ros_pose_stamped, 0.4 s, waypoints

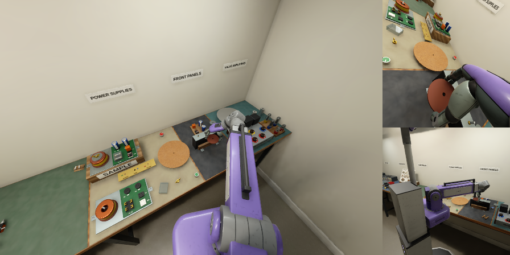R 556 -85 161, 0 0 -100, 45 89 0, 76, tips 16 1 122, 24 92 122, 6 93 123, -8 29 66, -17 31 59. Base. Camera 36 156 836, 69 -12 -72, -17 -99 0
pose: {position: {x: 0.5560, y: -0.0847, z: 0.1614}, orientation: {x: -0.231, y: -0.973, z: 0.002, w: 0.001}}
gripper: {position: 0.0762}
thumb: {thumb_x: 0.0156, thumb_y: 0.0015, thumb_z: 0.1220}
index: {index_x: 0.0238, index_y: 0.0924, index_z: 0.1222}
middle: {middle_x: 0.0064, middle_y: 0.0930, middle_z: 0.1227}
ring: {ring_x: -0.0079, ring_y: 0.0287, ring_z: 0.0664}
little: {little_x: -0.0170, little_y: 0.0306, little_z: 0.0586}
base: {forward: 0.0000, left: 0.0000, turn_left: 0.000}

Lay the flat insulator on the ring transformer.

pose: {position: {x: 0.5739, y: 0.0703, z: 0.1612}, orientation: {x: -0.181, y: -0.984, z: -0.001, w: 0.000}}
gripper: {position: 0.0614}
thumb: {thumb_x: 0.0160, thumb_y: 0.0093, thumb_z: 0.1219}
index: {index_x: 0.0237, index_y: 0.0859, index_z: 0.1231}
middle: {middle_x: 0.0058, middle_y: 0.0896, middle_z: 0.1228}
ring: {ring_x: -0.0080, ring_y: 0.0287, ring_z: 0.0648}
little: {little_x: -0.0165, little_y: 0.0306, little_z: 0.0593}
base: {forward: 0.0001, left: -0.0001, turn_left: 0.000}
